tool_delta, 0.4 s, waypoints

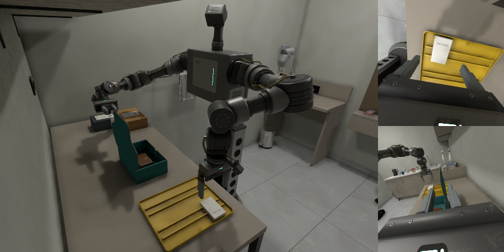R -367 371 924, 57 0 -82, -82 -1 -57, 31. L 99 521 569, -1 100 1, -84 0 -55, 99. Base. Camera 633, 1 43 90, 100 -2 0

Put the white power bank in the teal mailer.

R500500500500500500500 L503500564500500500490 B500500500
